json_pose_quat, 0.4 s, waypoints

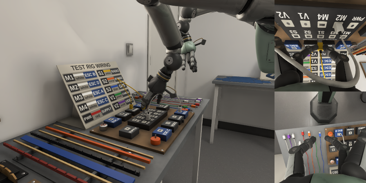R 411 -98 233, -35 3 -94, -10 99 7, 24, tips 0 -21 145, 23 103 129, 0 20 146, -23 102 129. L 528 184 82, 50 13 -86, -14 99 7, 10, tips 0 15 145, 23 -102 130, 0 -12 144, -23 -102 130. Base. Camera 75 834 317, 60 -77 -21, -79 -61 0
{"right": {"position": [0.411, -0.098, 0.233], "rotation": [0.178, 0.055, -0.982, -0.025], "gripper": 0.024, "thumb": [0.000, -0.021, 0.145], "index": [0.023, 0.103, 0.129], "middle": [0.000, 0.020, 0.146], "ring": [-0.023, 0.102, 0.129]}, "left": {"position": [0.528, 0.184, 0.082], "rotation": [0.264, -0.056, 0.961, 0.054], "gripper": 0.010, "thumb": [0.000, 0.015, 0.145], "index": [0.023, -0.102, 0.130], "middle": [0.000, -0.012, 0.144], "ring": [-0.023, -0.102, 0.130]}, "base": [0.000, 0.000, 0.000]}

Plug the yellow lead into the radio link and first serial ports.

{"right": {"position": [0.411, -0.098, 0.234], "rotation": [0.171, 0.054, -0.984, -0.025], "gripper": 0.023, "middle": [0.000, 0.020, 0.145]}, "left": {"position": [0.529, 0.188, 0.070], "rotation": [0.265, -0.061, 0.961, 0.052], "gripper": 0.000, "thumb": [0.000, 0.001, 0.140], "index": [0.023, -0.103, 0.128], "middle": [0.000, 0.006, 0.135], "ring": [-0.023, -0.103, 0.128]}, "base": [0.001, 0.000, -0.001]}
